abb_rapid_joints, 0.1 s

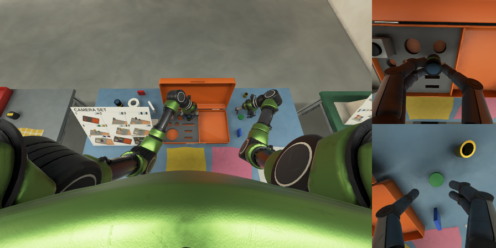R joints 31 14 73 39 -98 75, 502 -390 65, 0 1 -100, -23 -97 -1, 59, tips 0 -39 146, 12 38 147, -12 37 147. L joints -24 7 87 38 -81 108, 470 -22 96, -1 0 -100, -7 -100 0, 26, tips 0 22 145, 12 -21 146, -12 -20 146. Torso joints 809. Base. Head 0 69. Camera 91 -2 939, 36 0 -93, 0 -100 0
T_ROB_R: MoveAbsJ [30.6,14.2,72.5,38.7,-98.5,74.8], vmax, fine, tool0;
T_ROB_R: g_MoveTo 59.3;
T_ROB_R: Set_thumb [0.0,-39.0,145.6];
T_ROB_R: Set_index [11.5,37.5,146.6];
T_ROB_R: Set_middle [-11.5,37.4,146.7];
T_ROB_L: MoveAbsJ [-23.5,7.3,86.7,37.8,-81.1,108.0], vmax, fine, tool0;
T_ROB_L: g_MoveTo 25.7;
T_ROB_L: Set_thumb [0.0,22.0,145.2];
T_ROB_L: Set_index [11.5,-21.5,146.2];
T_ROB_L: Set_middle [-11.5,-20.1,146.0];
Set_torso [809.0];
Set_base [0.0,0.0,0.0];
Set_head [0.0,68.7];

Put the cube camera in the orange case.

T_ROB_R: MoveAbsJ [31.2,15.1,70.8,38.3,-97.8,73.9], vmax, fine, tool0;
T_ROB_R: g_MoveTo 59.6;
T_ROB_R: Set_thumb [0.0,-39.0,145.4];
T_ROB_R: Set_index [11.5,37.3,146.6];
T_ROB_R: Set_middle [-11.5,37.2,146.8];
T_ROB_L: MoveAbsJ [-23.9,11.5,79.2,38.2,-77.9,106.0], vmax, fine, tool0;
T_ROB_L: g_MoveTo 10.8;
T_ROB_L: Set_thumb [0.0,10.3,141.1];
T_ROB_L: Set_index [11.5,-10.6,143.0];
T_ROB_L: Set_middle [-11.5,-10.9,143.3];
Set_base [0.0,0.1,0.0];
Set_head [0.0,68.6];
